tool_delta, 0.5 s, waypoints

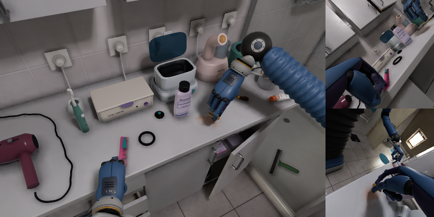R 203 548 479, -9 100 3, -71 -4 -71, 0, tips 21 48 143, 23 73 142, 7 34 81, -9 31 71. L -111 583 276, -6 82 58, 9 58 -81, 0, tips 22 -47 90, 15 -42 142, 7 -35 80, -9 -31 70. Camera 599, 1 74 67, 100 -1 0

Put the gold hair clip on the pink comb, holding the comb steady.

R475584507502499522500t500502500i500499500m500500500r500500500 L500502502499500500500t500500500i500504499m500500500r500500501
